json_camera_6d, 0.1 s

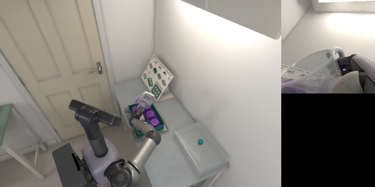R 25 55 1289, 28 -43 86, 41 -75 -51, 81, tips 18 -13 102, 17 82 105, 3 81 106, -11 79 102. Base. Camera 1099, -3 -73 -68
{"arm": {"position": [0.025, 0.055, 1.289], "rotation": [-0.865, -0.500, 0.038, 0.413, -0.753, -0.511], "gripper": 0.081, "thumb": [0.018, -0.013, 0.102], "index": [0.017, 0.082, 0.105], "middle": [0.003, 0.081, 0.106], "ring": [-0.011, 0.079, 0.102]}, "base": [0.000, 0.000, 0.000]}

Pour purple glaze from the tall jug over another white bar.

{"arm": {"position": [0.026, 0.055, 1.289], "rotation": [-0.865, -0.500, 0.038, 0.412, -0.753, -0.512], "gripper": 0.067, "thumb": [0.016, 0.036, 0.102], "index": [0.017, 0.050, 0.102], "middle": [0.004, 0.057, 0.102], "ring": [-0.010, 0.073, 0.102]}, "base": [0.000, 0.000, 0.000]}
